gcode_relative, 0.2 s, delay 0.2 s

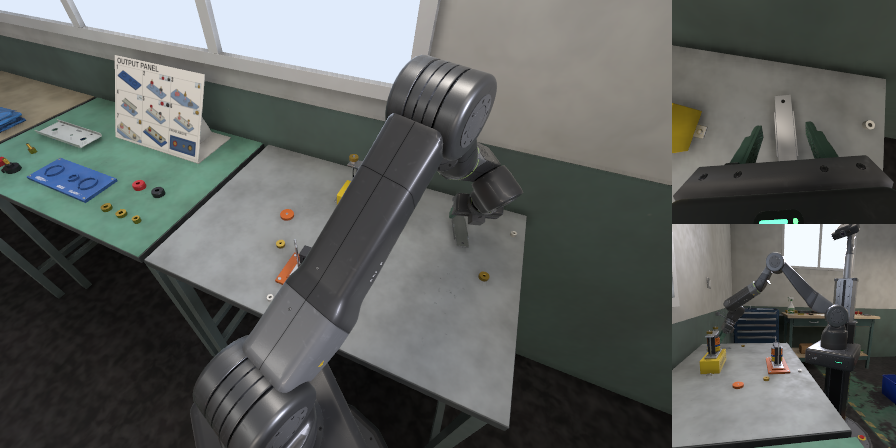R 307 -650 864, 42 -30 -86, -58 -81 0, 61. Base. Head -27 47. Camera -98 -40 1508, 61 -31 -73, -45 -89 0

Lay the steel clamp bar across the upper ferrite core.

G91 G1 X0.5 Y-0.6 Z-17.6
